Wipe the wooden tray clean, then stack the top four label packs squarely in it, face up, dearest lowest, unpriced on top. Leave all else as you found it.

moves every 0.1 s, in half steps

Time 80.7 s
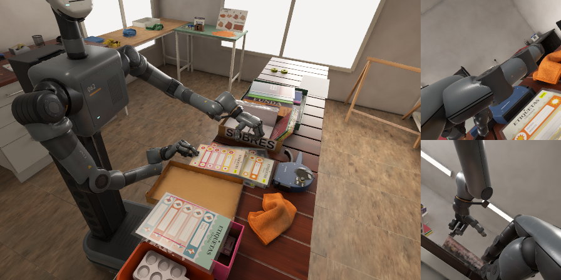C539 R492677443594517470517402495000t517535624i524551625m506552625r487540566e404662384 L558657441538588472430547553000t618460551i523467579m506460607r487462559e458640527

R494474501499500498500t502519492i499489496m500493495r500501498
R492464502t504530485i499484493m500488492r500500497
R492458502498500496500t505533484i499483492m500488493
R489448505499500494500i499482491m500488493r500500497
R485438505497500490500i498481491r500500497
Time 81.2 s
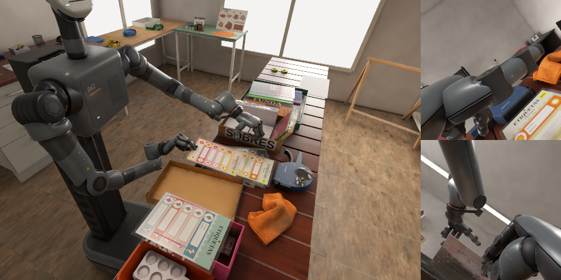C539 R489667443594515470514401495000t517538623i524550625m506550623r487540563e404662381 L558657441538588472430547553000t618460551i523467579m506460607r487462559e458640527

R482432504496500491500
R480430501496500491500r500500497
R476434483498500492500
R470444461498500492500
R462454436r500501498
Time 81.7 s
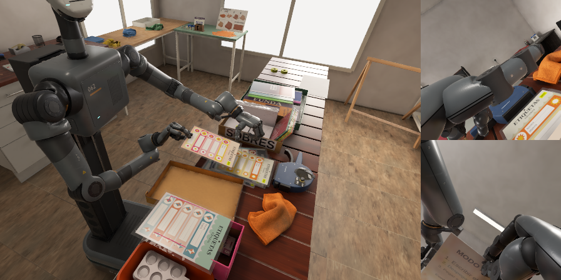C539 R483650440595508469507400498000t517539623i524550625m506550623r487540559e402661372 L558657441538588472430547553000t618460551i523467579m506460607r487462559e458640527

R456460419498500496500
R453462412498500496500
R454462414500502496500m500488493r500501499
R457464412500502496500e464458415
R458470409498502496500e464448415
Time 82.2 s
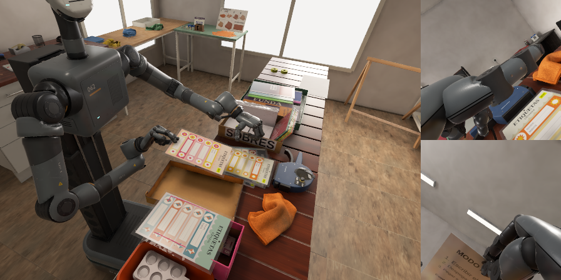C539 R472639417595506469506400498000t517539623i524550625m506550623r487542557e392653349 L558657441538588472430547553000t618460551i523467579m506460607r487462559e458640527

R464476406498504496500
R466482403
R470488401501506497500
R472494400502506499500
R477498398501506502500
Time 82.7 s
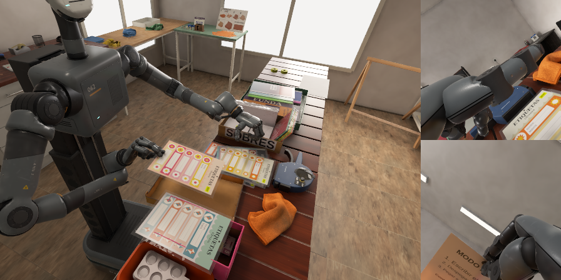C539 R463635391594505467505400498000t517539623i524550625m506550623r487542557e379634329 L558657441538588472430547553000t618460551i523467579m506460607r487462559e458640527

R478502395501508502500e464412453
R480504394500508500500
R481506396500508500500
R480506394501508502500
R481506400
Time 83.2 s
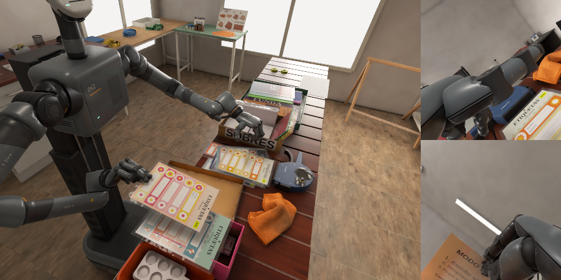C539 R458636363592507462507400498000t517539623i524550625m506550623r487542557e370610320 L558657441538588472430547553000t618460551i523467579m506460607r487462559e458640527

R487504435502506499500i498480490m500489494r500501499
R495502476
hold
R502500499
R502504499 L502502499500498500500
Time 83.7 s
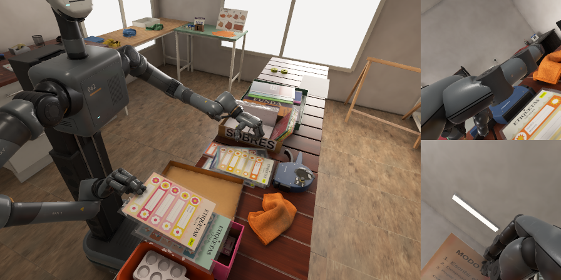C539 R456636355592507460507400497000t517539623i524550625m506551624r486543556e368604319 L558657441538588472430547553000t618460551i523467579m506460607r487462559e458640527

R500526500 L509508491500484500500
R499548498 L518516482500470500500
R501556497 L521520474500464500500
R501552497 L524520475499462498500
R500546500 L524520477499462498500e495524420
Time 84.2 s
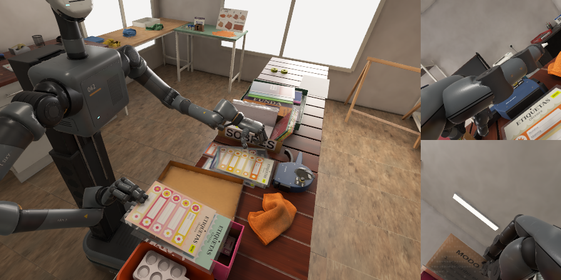C539 R456647355591507460506400497000t517539623i524550625m506551624r486543556e369613321 L563661437543589482418546534000t618460551i523467579m506460607r487462559e456649511

R499538503 L524522477499462498500e500514422
R501532502 L526522476499462498500e504506420
R500528500 L527526474500460500500e509496422
R499518498 L524528475502462499500e518486436
L517530481501466497500e522478454
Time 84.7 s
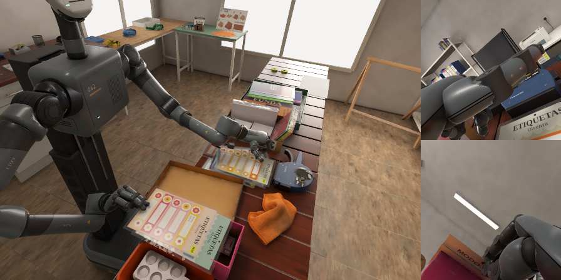C539 R456655355592507460506400497000t517538623i524550625m506551624r486543556e369619323 L569668431546589498411546504000t618460551i523467579m506460607r487462559e458649492

L510530489501478497500e521480479
L507532497e516486501
R501500502 L504534500e507496505
L502532499e501500502
L499526498
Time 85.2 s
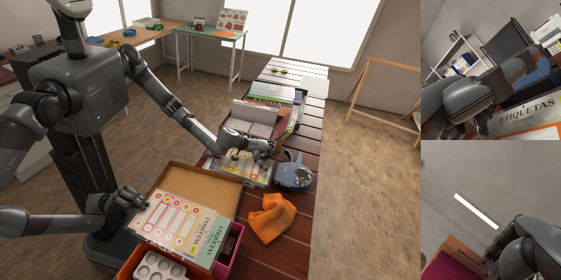C539 R456655355592507460506400497000t517538623i524550625m506551624r486543556e369619323 L571677430547588503412547496000t618460551i523467579m506460607r487462559e462646489

L500518500
Rt506531485i498479490m500489495 L500512500
L498510501498500501500m500500502
hold
Lm500501503
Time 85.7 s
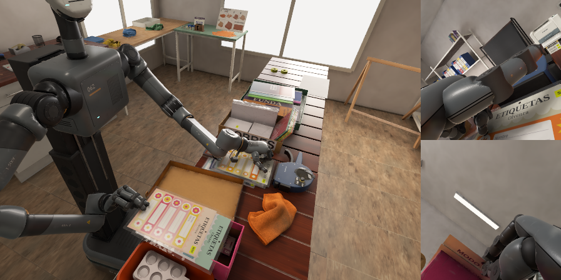C539 R456655355592507460506400497000t517538623i524550625m506550624r486543556e369619323 L571678430547588503412547496000t618460551i523467579m506460607r487462559e462646489

Rt505524489i499484493m500492495 L501508502m500502502
Rt501509497i500495498m500497498 L501500502m500503502
Rt500499500i500501500m500501500 L504492500
Rt500499500i500501500m500501500 L521492498
Rt500498500i500502500m500502500 L540492496m500499499
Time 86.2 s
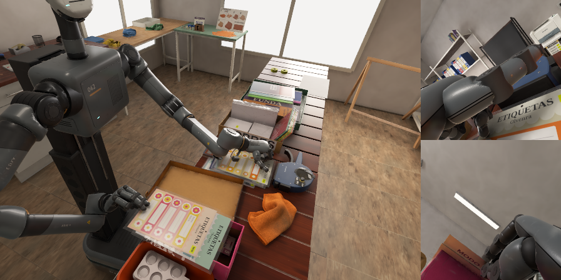C539 R456655355592507460506400497000t517536623i524552625m506552624r486543556e369619323 L573677430547588503412547496000t618460551i523467579m506463609r487462559e463645489

Rt500498500i500502500m500502500 L551494495
Rt500495500i501510501m500507500r500499502 L556498493m500498499
Rt500490500i501515499m500513500r500499505 L556500493
Rt500486500i501515500m500517500r500499505 L548500494
Rt500484500i502516499m500517500r500499505 L530504499
